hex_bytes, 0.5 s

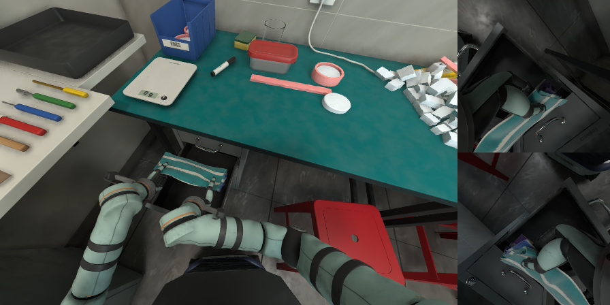R -40 506 169, 29 21 94, -6 98 -20, 5, tips 12 23 105, 19 40 105, 3 41 107. L -211 507 226, 29 21 93, 6 -98 20, 5, tips 14 -27 105, 19 -44 105, 8 -44 106. Base. Head -3 34. Camera 1096, 2 87 50, 100 -2 0

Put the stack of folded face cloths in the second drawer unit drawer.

7FC991933800800800FFF80080080080080080080080080080467292E800800800FFF800800800800800800800800800800800800800800
